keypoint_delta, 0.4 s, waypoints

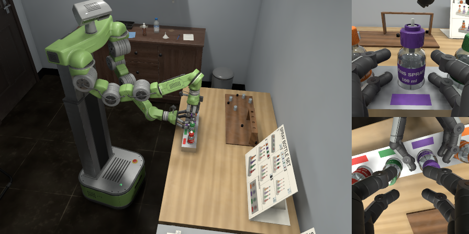R 123 1094 1328, 0 100 0, 34 0 94, 33, tips 19 -25 147, 18 25 147, -18 24 147, -18 -25 146. L 121 1184 1368, 99 9 -12, -12 0 -99, 53, tips 18 35 147, 18 -34 147, -18 -34 146, -18 35 147. Base. Camera 1254, 1 65 76, 100 -2 0

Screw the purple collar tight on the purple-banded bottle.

R503500512547501499451500499t500500500i500500500m500500500r500500500 L500501500501498496501498505t500501500i500501500m500501500r500501500 B500500500
